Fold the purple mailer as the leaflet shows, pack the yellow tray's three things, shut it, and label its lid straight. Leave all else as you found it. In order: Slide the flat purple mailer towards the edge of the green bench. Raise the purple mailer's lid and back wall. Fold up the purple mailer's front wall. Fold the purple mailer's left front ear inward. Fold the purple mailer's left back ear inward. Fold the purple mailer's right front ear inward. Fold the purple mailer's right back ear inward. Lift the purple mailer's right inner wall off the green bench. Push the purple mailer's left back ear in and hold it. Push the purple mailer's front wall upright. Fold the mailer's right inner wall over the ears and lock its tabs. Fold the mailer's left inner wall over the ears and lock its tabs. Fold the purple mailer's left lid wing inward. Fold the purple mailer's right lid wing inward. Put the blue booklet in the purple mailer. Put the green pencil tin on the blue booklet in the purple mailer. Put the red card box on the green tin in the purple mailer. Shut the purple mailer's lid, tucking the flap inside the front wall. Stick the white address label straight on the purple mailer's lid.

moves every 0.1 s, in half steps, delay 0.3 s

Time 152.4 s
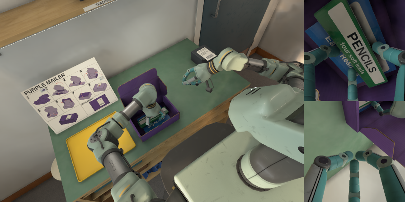C555 R521664392430569516432428516006t500489647i510505647m490505647e629643369 L475703362499600500448499585059t500544647i528479645m473479645e433643305

Li506498500
Li503499500
hold
Lm499500500
L499492497
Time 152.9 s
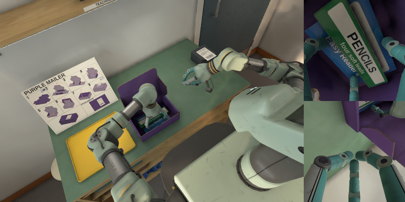C555 R521664392430569516433428516006t500489647i510505647m490505647e629643369 L475703362499600500448499585104t500561647i552470646m448469646e433643305

L500464496
L500430496500498500500
L504392486500496500500
L510376469500492500500
L522406424500480500500
L522452384498466499500
L479488368498450499500e431476433
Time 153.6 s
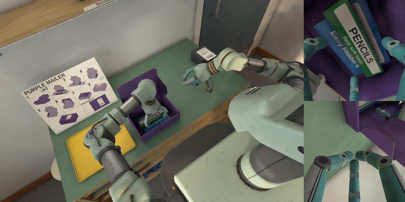C555 R521665392430569516432428516006t500489647i510505647m490505647e629643369 L475693362499600501447499585105t500561647i552470646m448470646e431635306

L422496380498438499500e412488397
L377498396499430497500
L360500407499428497500
L356500413498428499500
L357502426497428501500
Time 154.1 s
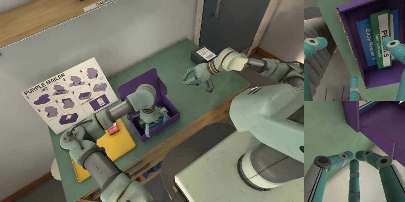C555 R521664392430569516433428516006t500489647i510505647m490505647e629643369 L476681343499600501429499571105t500561647i552470646m448470646e418623297

L363508473499426502500
L374518527500424500500
L393526583500426500500
L406532618500430500500
L418534637499434502500
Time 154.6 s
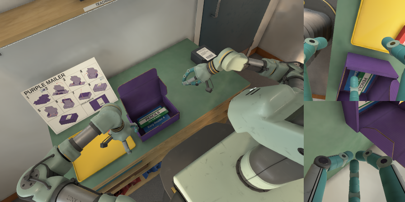C555 R521664392430569516432428516006t500489647i510505647m490505647e629643369 L442682324500600500401500517105t500561647i552470646m448470646e402619266

L425538633502440501500
L447550599502456501500
L469560556503474502500
L489548521
L498524506
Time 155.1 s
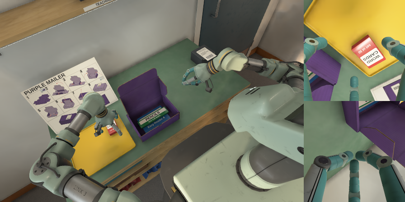C555 R521665392430570516432428516006t500489647i510505647m490505647e629643369 L420689348501600499407500464105t500561647i552470646m448470646e407622279

L503504499502500501500
hold
hold
L501498498
hold
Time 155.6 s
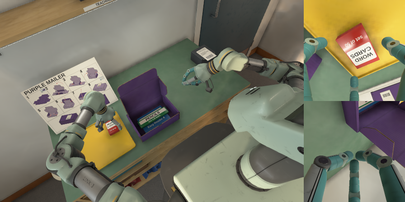C555 R521664392430569516432428516006t500489647i510505647m490505647e629642369 L416698355500600500412500453105t500561647i552470646m448470646e411628285

L501506498t500497500i496502501m504502501
L500524500t500488500i486508500m514508500
L500534500500502500500t500496500i495503500m505503500
L501536498t500488499i485509499m515509499
L501524498t500504500i506497500m494497500
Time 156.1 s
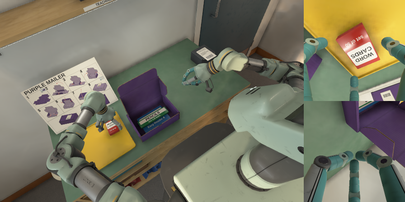C555 R521664392430569516432428516006t500489647i510505647m490505647e629642369 L416699355500600501412500453101t500559647i550471647m450471647e411628285

Lt500505500
L501502498
hold
hold
hold
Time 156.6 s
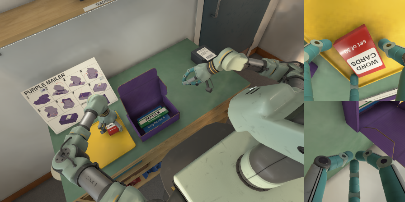C555 R521664392430569516432428516006t500489647i510505647m490505647e629643369 L416705356500600500411500454093t500556647i547473647m453473647e413632286

Lt500491500i493504500m507504500
Lt500487500i490506500m510506500
Li490506500m510506500
Lt500499500i490506500m510506500
Lt500499499i497502499m503502499
Lt500494499i496504499m504504499
Lt500490498i493505498m507504498
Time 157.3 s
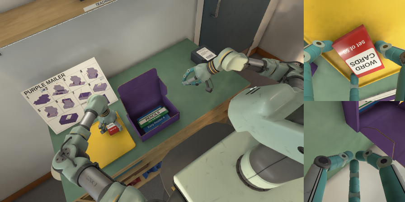C555 R521664392430569516432428516006t500489647i510505647m490505647e629642369 L416705356500600500411500454079t500547647i541476647m459476647e413632286

Lm507505499
Lt500487498i491507498m509507498
Lm507508499
Li494508499
Lm505508499
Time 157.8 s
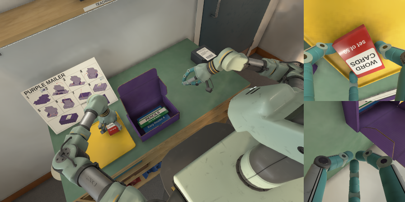C555 R521664392430569516432428516006t500489647i510505647m490505647e629642369 L416705356500600500411500454070t500547646i534478646m465477646e413632286

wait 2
L499492497i496509499m504509499
L499484497
L499466497
L502442497
L507422485500488500500
L518408464500466500500i497509498m503509498
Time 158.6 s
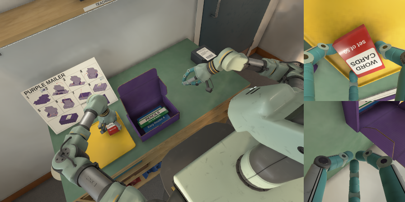C555 R521664392430569516432428516006t500489647i510505647m490505647e629642369 L416704356500600500411500454069t500547646i534478646m466478646e413632286

L528420442500444500500
L537442426500428500500
L540466419498420499500
L541478417499418497500i498509499m502509499
L542482418499418497500
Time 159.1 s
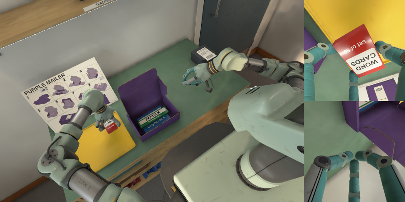C555 R521665392430569516432428516006t500489647i510505647m490505647e629642369 L418691353499600501417500444069t500547646i534478646m466479646e408622281

L543480421498418499500
L552480429498416499500
L565480442498416499500
L586484472501422498500
L610488513501434498500
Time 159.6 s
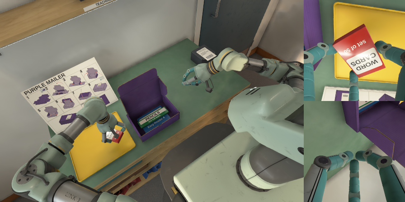C555 R521664392430569516432428516006t500489647i510505647m490505647e629643369 L427683334499600501470501405069t500548646i534479646m466479646e402614268

L627494550498448499500e543488615
L635496571498458499500e563492637
L635498578498462499500
L633496577500464500500
L621496570500468500500
